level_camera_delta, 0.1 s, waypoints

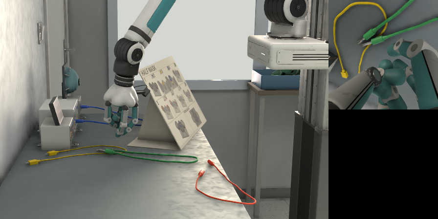R -147 429 1616, -18 98 10, -21 6 -98, 25, tips 0 31 91, 21 -7 146, 13 18 147, 7 -4 126, 18 3 107. Base. Camera 515, 0 22 98, 100 -1 0

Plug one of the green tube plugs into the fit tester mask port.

R490545510498491498502t500496509i500500500m499500500r502491490l503504491 B500500500
